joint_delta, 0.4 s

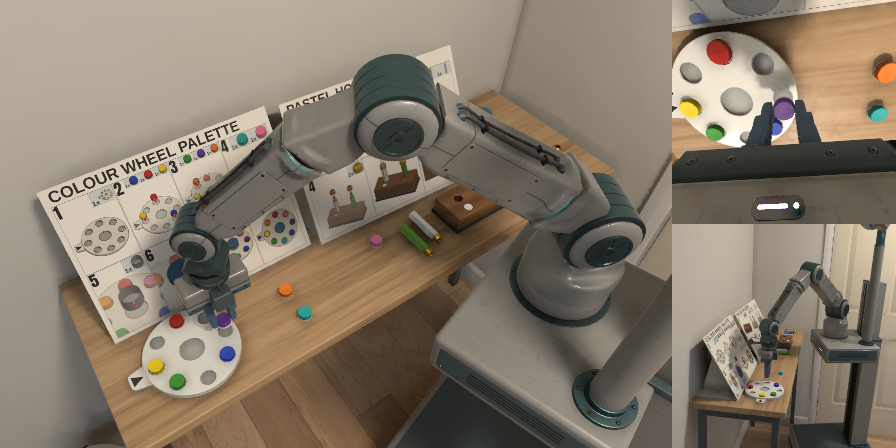R joints -45 49 -6 87 7 44 54, 495 383 61, -1 0 -100, -30 -95 0, 24. Torso joints 580. Base. Camera -2 668 893, 43 -52 -74, -77 -64 0

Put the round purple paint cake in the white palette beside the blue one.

R501511502497501490499476 B500500500
